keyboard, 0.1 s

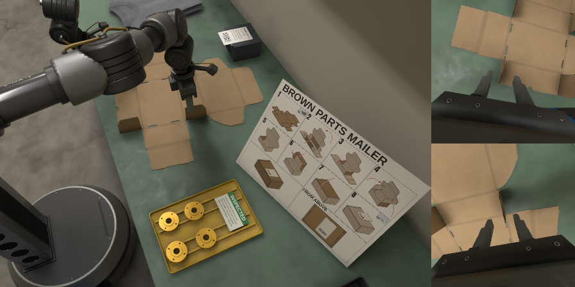R -84 805 699, 5 100 2, 26 1 -97, 44. L -347 807 844, 44 89 12, 26 0 -97, 44. Base. Camera 899, 0 83 56, 100 0 0

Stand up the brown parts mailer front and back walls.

R> d1 w1
